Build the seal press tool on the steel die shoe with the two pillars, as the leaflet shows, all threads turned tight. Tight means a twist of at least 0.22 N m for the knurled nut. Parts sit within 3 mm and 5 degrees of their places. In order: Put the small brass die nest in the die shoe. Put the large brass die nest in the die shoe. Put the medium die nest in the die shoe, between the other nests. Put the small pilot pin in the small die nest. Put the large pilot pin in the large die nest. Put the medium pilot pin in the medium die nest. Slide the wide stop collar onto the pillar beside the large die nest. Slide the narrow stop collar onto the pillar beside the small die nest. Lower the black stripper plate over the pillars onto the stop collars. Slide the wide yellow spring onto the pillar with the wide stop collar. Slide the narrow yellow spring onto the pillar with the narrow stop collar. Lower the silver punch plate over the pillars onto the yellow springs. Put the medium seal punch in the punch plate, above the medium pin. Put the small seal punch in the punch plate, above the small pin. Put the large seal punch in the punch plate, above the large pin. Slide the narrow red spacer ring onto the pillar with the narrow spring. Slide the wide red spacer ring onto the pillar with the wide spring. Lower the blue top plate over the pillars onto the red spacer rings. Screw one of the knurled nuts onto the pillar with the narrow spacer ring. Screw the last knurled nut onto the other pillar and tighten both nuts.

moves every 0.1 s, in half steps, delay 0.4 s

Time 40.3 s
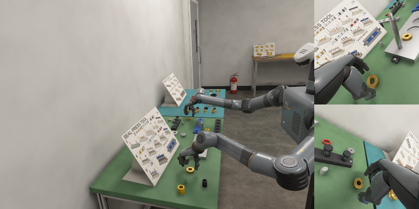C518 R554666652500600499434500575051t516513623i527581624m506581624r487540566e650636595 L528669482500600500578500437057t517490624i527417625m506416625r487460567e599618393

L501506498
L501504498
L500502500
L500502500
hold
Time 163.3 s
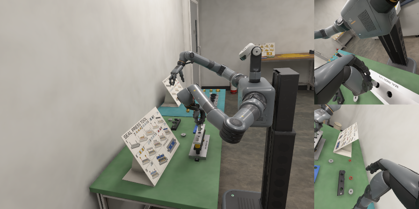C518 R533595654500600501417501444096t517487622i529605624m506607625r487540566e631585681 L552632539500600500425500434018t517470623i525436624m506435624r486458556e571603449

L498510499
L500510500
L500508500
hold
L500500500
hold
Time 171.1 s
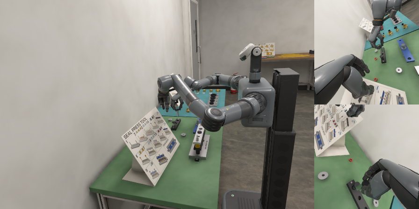C518 R528634611500600500401500484014t517531623i525562625m506561624r486542556e617601678 L504612558500600500519500402037t516480623i526427624m506427625r487460567e555596468

R525480399500492500500t502519494i499489496
R525484397500492500500i499489496
R528486395500492500500t502518494m500492496e437488442
R528492395498492499500e439486436
R528494395498492499500e444488433
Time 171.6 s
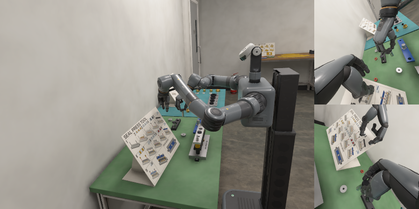C518 R535627583500600500403500477014t517531623i525562625m506561624r486542556e601600668 L504612558500600500519500402037t516480623i526427624m506427625r487460567e555596467

R527498397500492500500
R528500395500492500500
R527504397497492501500
R526510401497492501500
R523516415500494500500
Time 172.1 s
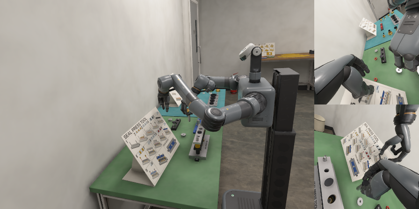C518 R542625555501600500405501470014t517531623i525562625m506561624r486542556e585597650 L504612558500600500519500402037t516480623i526427624m506427625r487460567e555597468

R518522430500494500500
R512524458
R506522483
R504518495
R501512498
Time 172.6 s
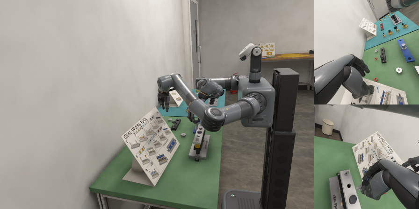C518 R549628530501600500407501464014t517531623i525562625m506561624r486542556e576597630 L504612558500600500519500402037t516480623i526427624m506427625r487460567e555597468

R501506498500498500500
R501502498
hold
hold
hold
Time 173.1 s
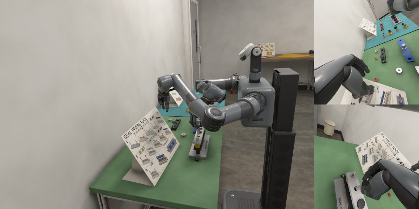C518 R549633528500600500407500463014t517531623i525562625m506561624r486542556e576599628 L504612558500600500519500402037t516480623i526427624m506427625r487460567e555597468

R500506500496500501500
R498512499494500500500
R499514502496500501500
R499512502
R500510500e500498500
R500508500
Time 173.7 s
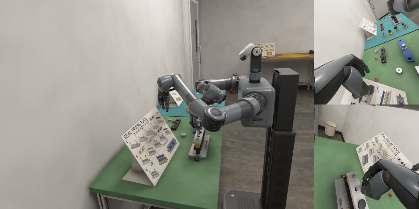C518 R549634527500600498407499463014t517531623i525562625m506561624r486542556e576600629 L504612558500600500519500402037t516480623i526427624m506427625r487460567e555597468

R500504500
hold
hold
R502514501
R502530501
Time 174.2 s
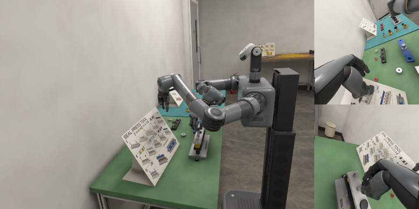C518 R549637527500600497407499463014t517531623i525562625m506561624r486542556e576601630 L504612558500600500519500402037t516480623i526427624m506427625r487460567e555596467

R500538500
R500536500
R500530500
R502520501
R502510501
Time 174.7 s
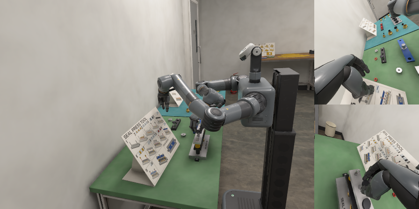C518 R549642527500600497407499463014t517531623i525562625m506561624r486542556e576604630 L504612558500600500519500402037t516480623i526427624m506427625r487460567e555596467

hold
hold
Rt501509497i500495498m500496498
Rt500499500i500499500m500499500
Ri500501500m500501500
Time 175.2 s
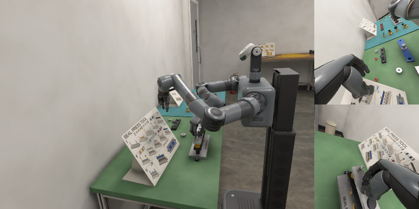C518 R549647527500600497407499463014t517531623i525562625m506561624r486542556e577606630 L504612558500600500519500402037t516480623i526427624m506427625r487460567e555596467

Rt500498500i500501500m500501500
Rt500498500i500502500m500502500
Rt500497500i500502500m500503500
Rt500492501i501508500m500507500r500499504
Rt500491501m500507500r500498506
Rt500491501r500498508
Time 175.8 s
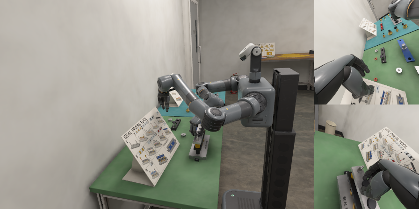C518 R549647527500600497407499463018t517529623i525564625m506563624r486542556e577606630 L504612558500600500519500402037t516480623i526427624m506427625r487460567e555596467

Ri500501500
R500492500t500496500r500500504
R500478500
R499458502500502500500t500502500
R498442506502504501500t500504500e496464499
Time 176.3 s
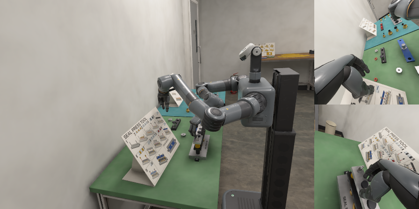C518 R549647527500600497407499463035t517520624i526572625m506571624r487540564e577606630 L504612558500600500519500402037t516480623i526427624m506427625r487460567e555596467

R497430516502504501500
R495418528500506500500
R491414541500506500500
R488418555500506500500
R485422567502506501500
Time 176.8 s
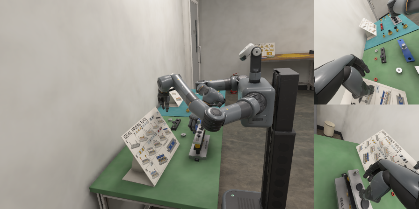C518 R549635529500600498406499465033t517521624i526571625m506571624r487540566e576600631 L504612558500600500519500402037t516480623i526427624m506427625r487460567e555597468

R482428574503506499500
R483438579501506498500
R482444582500506500500
R480448586502506501500
R478452592503508499500e535484554
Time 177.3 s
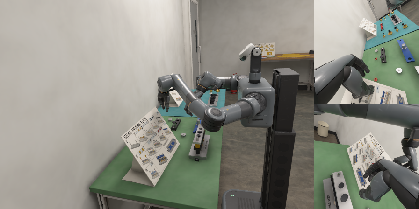C518 R545613545500600498405499470033t517522624i526571625m506571624r487540566e580592641 L504612558500600500519500402037t516480623i526427624m506427625r487460567e555597468

R480458592503508499500e538488552 L503496509500502500500t500505500i500495500m500495500
R480462594502506501500e542490552 L506488525500506500500
R479468596502506501500e541498547 L508488547500510500500
R477468598500506500500e541500543 L512494567500512500500i500499500
R477474598501506498500 L515510583500514500500
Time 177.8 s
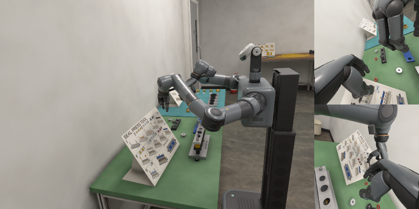C518 R540599568500600499403499476033t517522624i526571625m506571624r487540566e589589655 L504611559500600500518500402039t516481623i526426624m506426625r487460567e554596468

R479476598503508499500 L516520592499518502500
R478480600502508501500 L519530597499520502500
R478482600502506501500 L519536597500520500500
R478488600500506500500 L518544594500518500500
R479494598500506500500 L517550590502518501500
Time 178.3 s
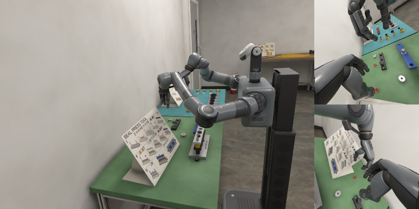C518 R534592595500600499402500482033t517522624i526571625m506571624r487540566e601589667 L507612577500600500505500400046t516485623i526422624m506422625r487460567e548597482

R479500590503506499500 L516560585502520501500e495518568
R483506577502506501500 L515568576501520503500e498520565
R488516555 L512574567501518503500e502526559
R495522530500502500500 L511582556500518500500e505530554
R496520511 L507582542500516500500
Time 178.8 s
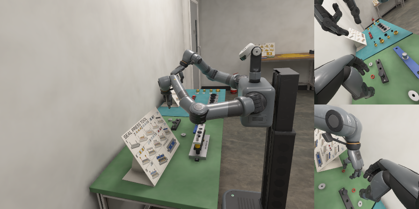C518 R528589621500600500401500488033t517522624i526571625m506571624r487540566e611590674 L512625603500600500487500401046t516485623i526422624m506422625r487460567e544602503

R497514503502502501500 L504578527502516501500
R500508500 L502564513502512501500
L503546505501508503500
L502528501
L501516498
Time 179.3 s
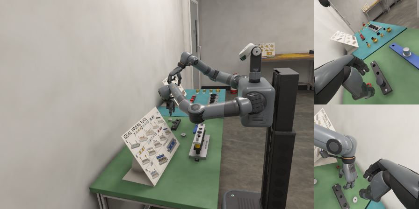C518 R526594630500600500401500490033t517522624i526571625m506571624r487540566e615593676 L514646617500600499471499404046t516485623i526422624m506422625r487460567e545609517

R500500500 L500510500500500500500
hold
hold
hold
hold
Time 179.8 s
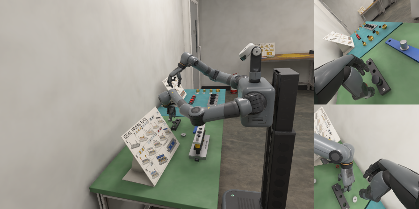C518 R526594630500600500400500490033t517522624i526571625m506571624r487540566e615593676 L515654617499600500467500406046t516485623i526422624m506422625r487460567e546613518

hold
L513516498501500498500
L525530495
L518536495
L504530499t500497500i500502500m500503500
L502522501t500491500i499508500m500509500
L500512500t500488500i499512500m500512500
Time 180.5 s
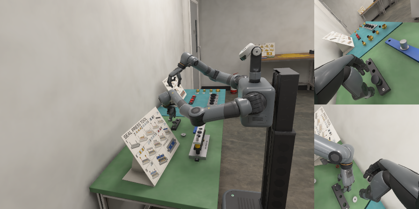C518 R526594630500600500400500490033t517522624i526571625m506571624r487540566e615593676 L517657617500600500467500406046t516485623i526422624m506422625r487460567e547615516

Lt500493500i499508500m500507500
Lt501494499i500503499m500503498r500500499
Lt502485496i500506498m500507497r500500497
Lt503475492i499512497m500512496
Lt503475491i499513496m500512495r500500497
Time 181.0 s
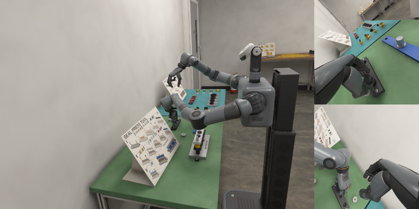C518 R526594630500600500400500490033t517522624i526571625m506571624r487540566e615593676 L518663617500600500467500406027t516475623i526431625m506432625r487460567e547618516

Lt503474491i499514496m500513495r500500497
Li499515496m500514495r500500497
Lt502477493i499513497m500512496r500500497
Lt501482495i499510498m500509498r500500497
Lt501483495m500508497
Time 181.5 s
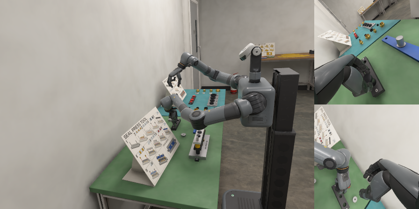C518 R526594630500600500400500490033t517522624i526571625m506571624r487540566e615593676 L518663617500600500467500406022t517472623i525432624m506433624r487460564e547618516

Lt501484496i499508498r500499498
Rt500497501i501505501m500496498 Lm500508497
Rt499486501i501516502m500484487 Lr500499499
Rt500475500i503527500m500475470 Lr500499499
Rt500472498i502526498m500479462
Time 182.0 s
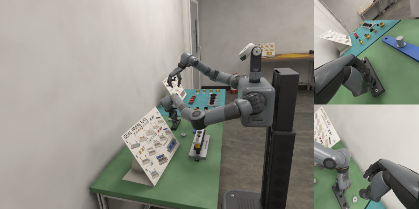C518 R526594630500600500400500490033t517522624i526571625m506571624r487540566e615593676 L518662617500600500467500406023t516472623i525433625m506434624r487460559e547618516

Rt501478497i502517497m500491471
Rm500498482
hold
Rm500500495
Rm500500498 L500498500
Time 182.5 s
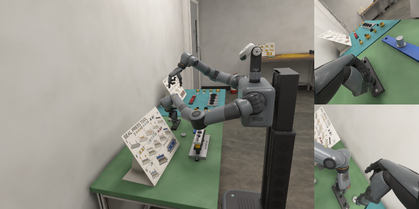C518 R526594630500600500400500490062t517494624i529601625m506544588r487540566e615593676 L518662617500600500467500406023t516473623i525433625m506434624r487458557e547618516

L500486500t502486496i499507498m500506498r500499499
L500470500t502487496
L503450499500504500500e492470499
L506436496500510500500t501488497i500506498m500505498
L511424485500516500500t501484496i499508498m500507498
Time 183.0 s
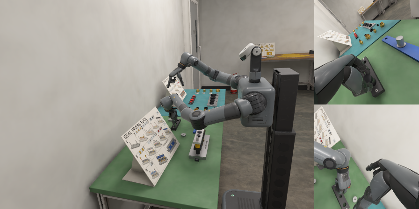C518 R526594630500600500400500490071t517487622i529605624m506544575r487540566e615593676 L518662617500600500467500406023t516473623i525433625m506434624r487458557e547617516

L519422468500522500500t502481494i499509497m500509497
L529424450500526500500t502478493i499511497m500510496
L538432435498528499500
L544446424498528499500m500511496
L547456421501530498500
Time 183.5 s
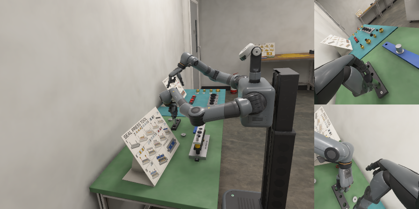C518 R526594630500600500400500490071t517487622i529605624m506544575r487540566e615593676 L519647614500600500459500409023t516472623i525433624m506434625r486457556e545610514

L550464417499530497500e504494436
L551470416499530497500
L554476412499530497500
L554482412499528497500
L552488412498528499500
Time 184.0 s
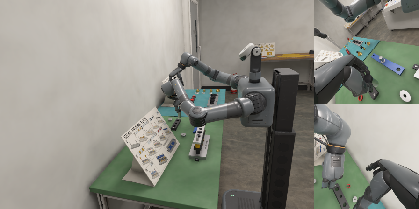C518 R526594630500600500400500490071t517487622i529605624m506544575r487540566e615593676 L530631596500600501437500423022t516472623i525433624m506434624r486457556e545607499

L552492412498530499500
L551498414499530497500t502480493m500510496e525502437
L550504417499528497500e527498437
L544510428499524497500
L536516442499520497500
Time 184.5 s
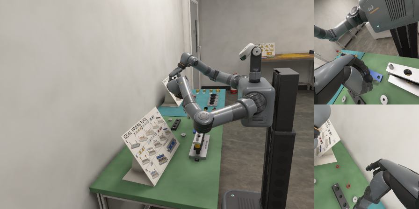C518 R526594630500600500400500490071t517487622i529605624m506544575r487540566e615593676 L544626573499600501418500442022t516472623i525433624m506434624r486457556e549608481

L523522463498514499500
L510524482498508499500t503479493
L504518495
L503510499
L503504499498500499500
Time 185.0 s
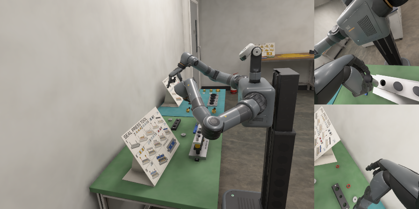C518 R526594630500600500400500490071t517487622i529605624m506544575r487540566e615593676 L555629554500600501408500462022t516472623i525433624m506434624r486457556e555609468

L501502498
hold
hold
hold
L501504498503500499500
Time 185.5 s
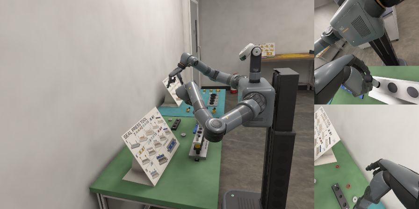C518 R526594630500600500400500490071t517487622i529605624m506544575r487540566e615593676 L556633552500600500407500464022t517472623i525433624m506434624r486457556e556610467

L501510498505500497500
L499512497505500497500
L499510497
L500510500
L502508501
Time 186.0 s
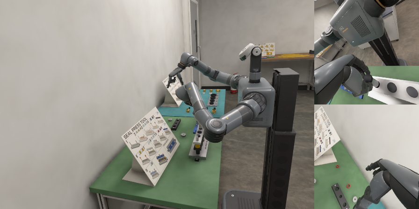C518 R526594630500600500400500490071t517487622i529605624m506544575r487540566e615593676 L556634552501600501407502464022t517472623i525433624m506434624r486457556e557611466

L502504501
hold
hold
L500514500
L500528500
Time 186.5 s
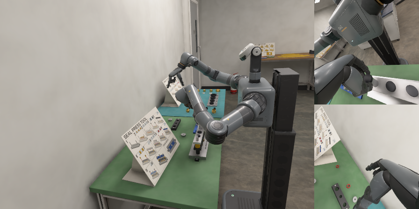C518 R526594630500600500400500490071t517487622i529605624m506544575r487540566e615593676 L556637552502600502407503464022t517472623i525433624m506434624r486457556e558612466

L500536500
L500534500
L503528499
L503520499
L500510500
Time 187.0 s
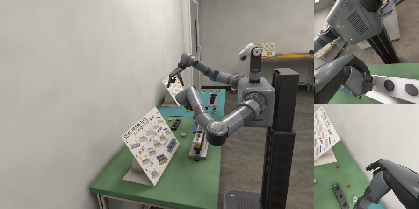C518 R526594630500600500400500490071t517487622i529605624m506544575r487540566e615593676 L556642552502600502407503464022t517472623i525433624m506434624r486457556e558615465

hold
hold
R487496487500498500500t500503501i500498501 Lt501484496i499509498m500508497
R473496472500496500500t499508502i499492501 Lt500495499i500503499m500503499
R461510460500496500500t500512502i499489501 Lt500501500i500499500m500499500
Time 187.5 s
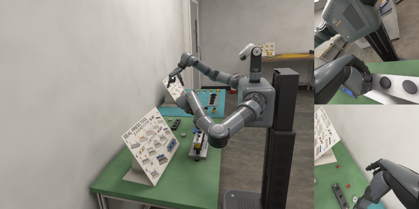C518 R526594630500600500400500490071t517487622i529605624m506544575r487540566e615593676 L556647552502600502407503464022t517472623i525433624m506434624r486457556e559617465

R451524450500494500500t500510501i499488499 Lt500501500m500499500
R445540444500494500500t500510498i499489494e452506467 L500502500t500502500i500498500m500498500
R442550439500494500500t500510492i499488487 L500498500t500502500i500498500m500498500
R444558440500492500500t500511487i499489486 L500486500500498500500t500506500i501494500m500494500r500501502
R443564442499492502500t500511486i499490490 L500472500500496500500t500507501m500494500r500501505
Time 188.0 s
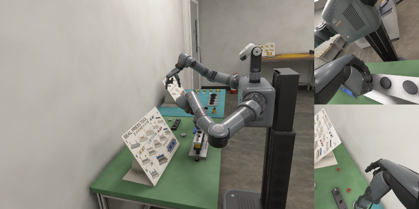C518 R518596622500600500401500487054t517498624i528592625m506544575r487540566e606594671 L556647552502600502407502464025t516473623i526431625m506432625r486457556e559617465

R446570445499492502500t500510491i500497496 L500460500500488500500i500497500r500501505
R450574448499492502500t500505496i500497499 L496452499500480500500r500501505e502468486
R453578451499492502500t500503499i500497500 L492444498500472500500r500501505e506464481
R456582454499494502500i500498500 L487438496500468500500r500501504
R461588458499494502500t500507498i499494498m500500498r500500499 L481436494500466500500r500501503
